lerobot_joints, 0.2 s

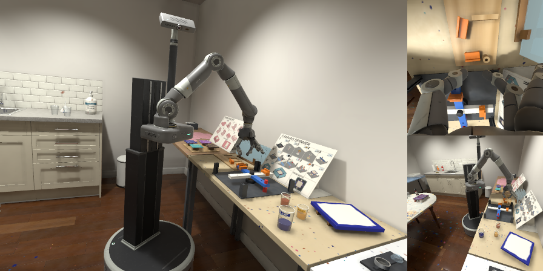R joints -47 35 1 106 -14 46 -11, 417 400 117, 1 0 -100, 66 75 1, 32, tips 0 -29 176, 30 124 157, 0 27 178, -30 124 157. Torso joints 811. Base. Camera 961 -1026 516, -51 83 -20, 84 54 10
{"j1.pos": -47.4, "j2.pos": 34.8, "j3.pos": 1.3, "j4.pos": 105.6, "j5.pos": -13.8, "j6.pos": 45.6, "j7.pos": -10.7, "grip.pos": 21, "thumb_x.pos": 0.0, "thumb_y.pos": -28.5, "thumb_z.pos": 176.0, "index_x.pos": 30.3, "index_y.pos": 124.5, "index_z.pos": 157.2, "middle_x.pos": 0.0, "middle_y.pos": 26.5, "middle_z.pos": 178.1, "ring_x.pos": -30.3, "ring_y.pos": 124.4, "ring_z.pos": 157.1, "t1.pos": 811.0, "forward.pos": 0.0, "left.pos": 0.0, "turn_left.pos": 0.0}

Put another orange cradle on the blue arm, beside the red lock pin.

{"j1.pos": -47.6, "j2.pos": 37.5, "j3.pos": 3.6, "j4.pos": 105.9, "j5.pos": -14.9, "j6.pos": 42.8, "j7.pos": -14.6, "grip.pos": 21, "thumb_x.pos": 0.0, "thumb_y.pos": -29.0, "thumb_z.pos": 175.9, "index_x.pos": 30.3, "index_y.pos": 124.9, "index_z.pos": 156.6, "middle_x.pos": 0.0, "middle_y.pos": 27.0, "middle_z.pos": 178.0, "ring_x.pos": -30.3, "ring_y.pos": 124.7, "ring_z.pos": 156.9, "t1.pos": 810.9, "forward.pos": 0.0, "left.pos": 0.0, "turn_left.pos": 0.0}
